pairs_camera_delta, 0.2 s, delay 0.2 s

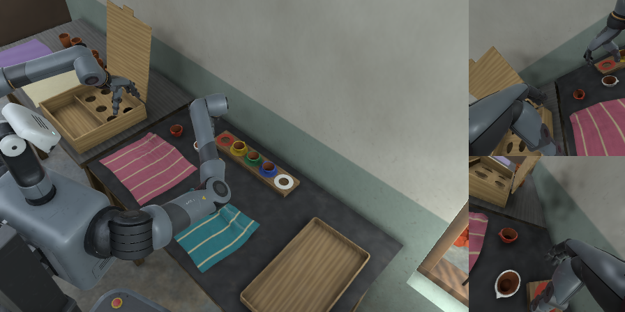R -93 -116 1536, 0 69 72, -16 -72 68, 79, tips 16 -1 124, 28 94 125, 6 95 125, -17 94 121. L -401 -198 1425, -1 68 73, -45 65 -61, 96, tips 17 13 122, 29 -106 123, 6 -107 125, -18 -107 121. Base. Camera 1945, 0 -68 -73

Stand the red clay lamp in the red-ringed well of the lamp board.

R: position x=-95 y=-28 z=+27 rotation rx=+0.1 ry=+0.0 rz=+0.0 thumb thumb_x=+0 thumb_y=+0 thumb_z=+0 index index_x=+0 index_y=+0 index_z=+0 middle middle_x=+0 middle_y=+0 middle_z=+0 ring ring_x=+0 ring_y=+0 ring_z=+0 | L: position x=+0 y=+0 z=+0 | base forward=+0 left=+0 turn_left=+0.0
